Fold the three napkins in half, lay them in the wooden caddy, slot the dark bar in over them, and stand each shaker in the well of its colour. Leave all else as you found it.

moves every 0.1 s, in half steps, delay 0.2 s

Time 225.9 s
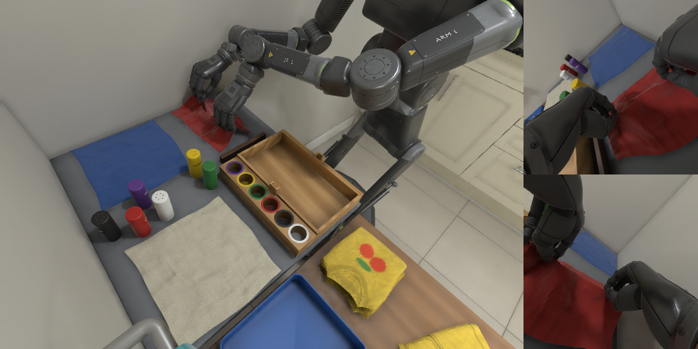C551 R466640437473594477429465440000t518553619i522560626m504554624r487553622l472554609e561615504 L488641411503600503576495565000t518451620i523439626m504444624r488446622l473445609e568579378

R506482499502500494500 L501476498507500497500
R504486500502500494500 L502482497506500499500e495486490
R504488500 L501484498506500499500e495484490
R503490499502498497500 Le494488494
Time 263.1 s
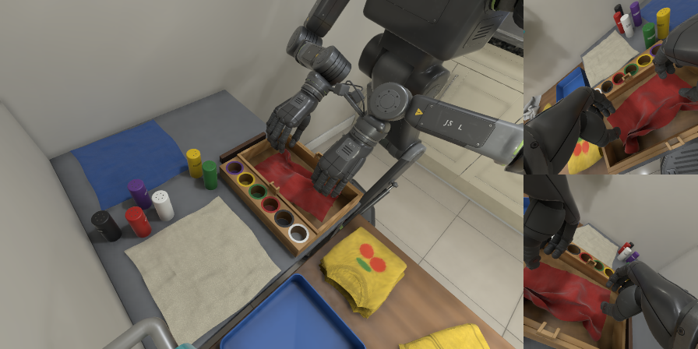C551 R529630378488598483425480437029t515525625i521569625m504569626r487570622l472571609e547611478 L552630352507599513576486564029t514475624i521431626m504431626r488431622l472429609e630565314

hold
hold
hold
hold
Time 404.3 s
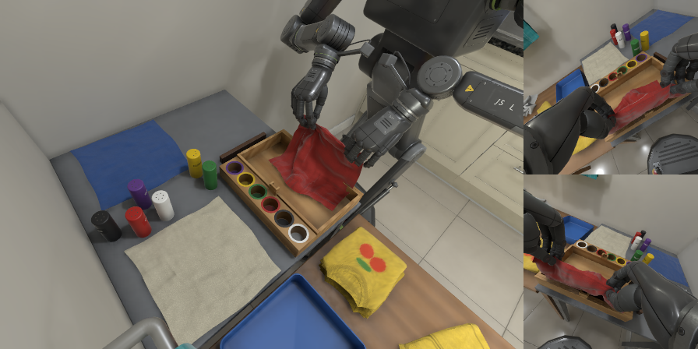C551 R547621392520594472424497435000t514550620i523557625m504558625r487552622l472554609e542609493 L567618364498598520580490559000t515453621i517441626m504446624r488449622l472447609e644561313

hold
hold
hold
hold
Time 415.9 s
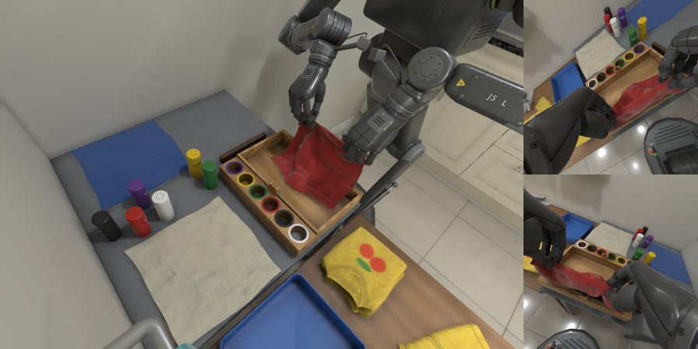C551 R545617390527593476424505435000t514550620i523557625m504558625r487552622l472554609e540608489 L567615363515596526577473557000t515453621i517441626m504446624r488449622l472447609e638558312

R490464496504500490500 L496468500506502480500
R492462497503500492500 L496464500505504482500
R494458498503500495500 L497462501503502488500
R497456501 L499458502
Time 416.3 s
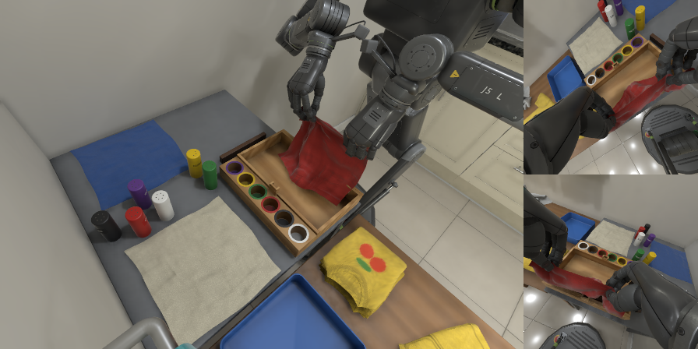C551 R544611389533592479425512435000t514550620i523557625m504558625r487552622l472554609e537606483 L567609363528591529574460555000t515453621i517441626m504446624r488449622l472447609e632556311

R501450503 L501452503
R502444504e476480470 L504444505
R503438507e460466474 L506438506
R505434510e454458475 L508436510
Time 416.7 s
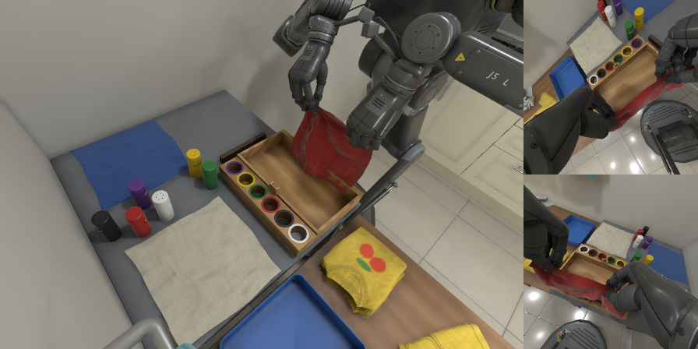C551 R544603389535592481425515435000t514550620i523557625m504558625r487552622l472554609e535604477 L566601363532590530572457554000t515453621i517441626m504446624r488449622l472447609e630553311

R510440514e456458479 L513440513
R515450517e460462484 L517450518
R523464524e464466496 L525466523
R528480527e470470507 L530482527
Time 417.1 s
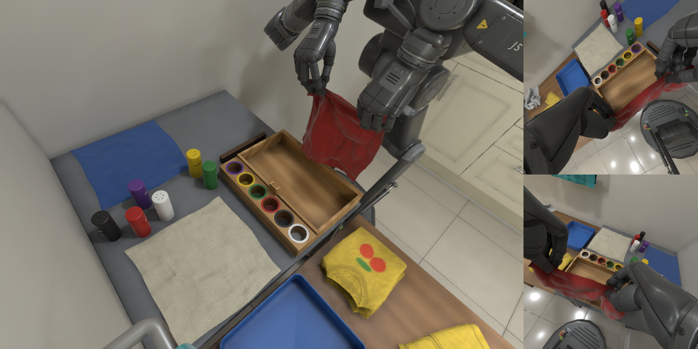C551 R546592391534592480425514435000t514550620i523557625m504558625r487552622l472554609e527597472 L568590365532590530572457554000t515453621i517441626m504446624r488449622l472447609e628548310

R524506525e476480523 L527506524
R517530518e482490536 L518530516
R507540512e492500538 L508540510
R501538506e503508533 L502538504
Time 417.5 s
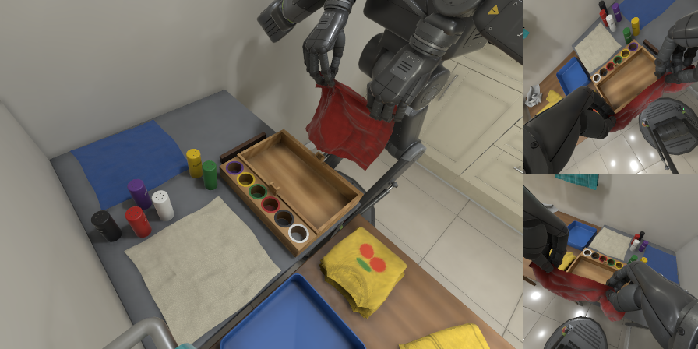C551 R551590395534592481425514436000t514550620i523557625m504558625r487552622l472554609e521591473 L573588369531590530572457554000t515453621i517441626m504446624r488449622l472447609e628546310

R497534501e508512524 L500534500
R496530500e506512520 L498530499
R494524498e505508518 L497526498
R494518498e504506512 L495520497
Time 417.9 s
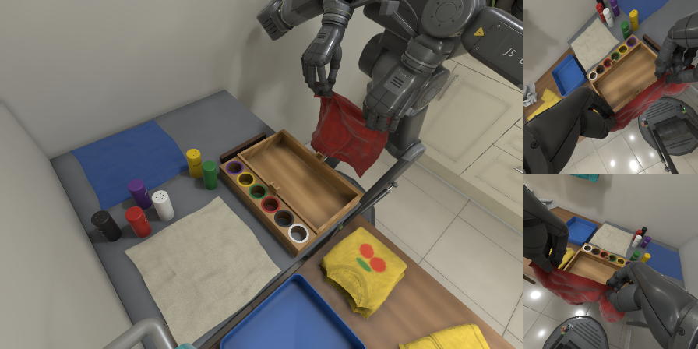C551 R551598395535592481425515435000t514550620i523557625m504558625r487552622l472554609e521592479 L574596369532590530572456554000t515453621i517441626m504446624r488449622l472447609e630550310

R494510498e502502508
hold
hold
hold
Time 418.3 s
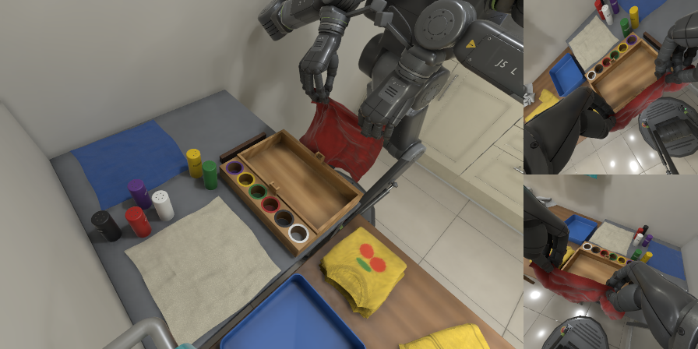C551 R551601395535592481425515435000t514550620i523557625m504558625r487552622l472554609e522593482 L573600369532590530572456554000t515453621i517441626m504446624r488449622l472447609e630552311

hold
hold
hold
hold
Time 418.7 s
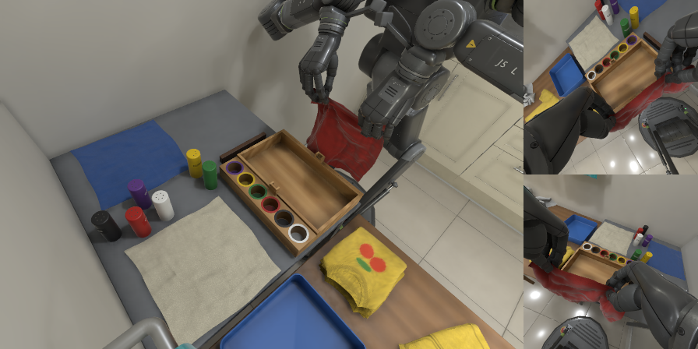C551 R551601395535592481425515435000t514550620i523557625m504558625r487552622l472554609e522593482 L573600369532590530572457554000t515453621i517441626m504446624r488449622l472447609e630552310

hold
hold
hold
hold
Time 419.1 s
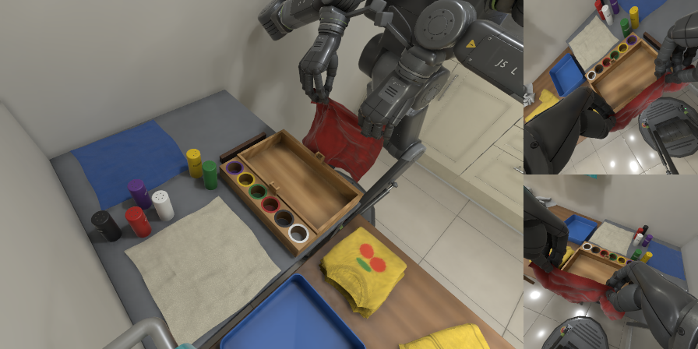C551 R551601395535592481425515435000t514550620i523557625m504558625r487552622l472554609e522593482 L573600369532590530572457554000t515453621i517441626m504446624r488449622l472447609e630552311

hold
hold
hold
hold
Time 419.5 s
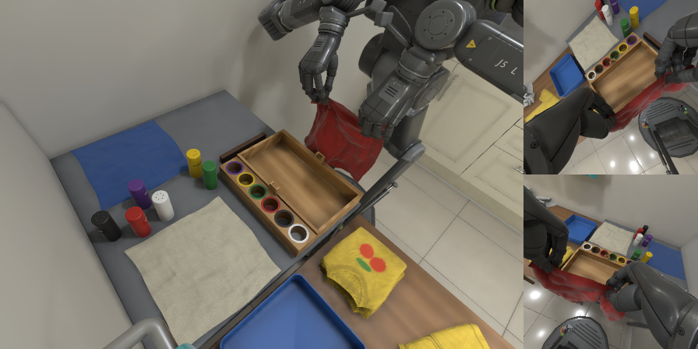C551 R551601395535592481425515435000t514550620i523557625m504558625r487552622l472554609e522593482 L573600369532590530572457554000t515453621i517441626m504446624r488449622l472447609e630552311

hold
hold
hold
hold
